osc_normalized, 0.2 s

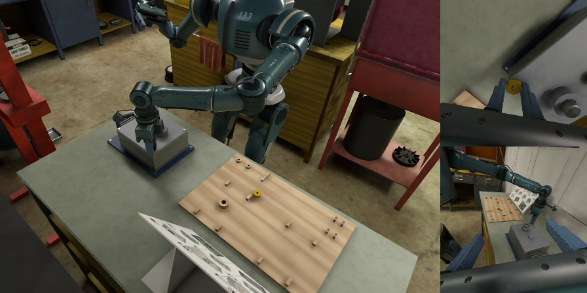R 307 -213 347, 26 93 -26, 90 -14 41, 110. L 563 113 120, 1 0 -100, -71 -70 0, 26. Base. Camera 869 782 800, -49 -54 -69, -76 65 3

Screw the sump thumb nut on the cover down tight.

[0.000, 0.000, 0.000, 0.000, 0.000, 0.000, -1.00, 0.000, -0.001, -0.002, 0.005, 0.001, -0.629, 0.59, 0.000, 0.000, 0.000]
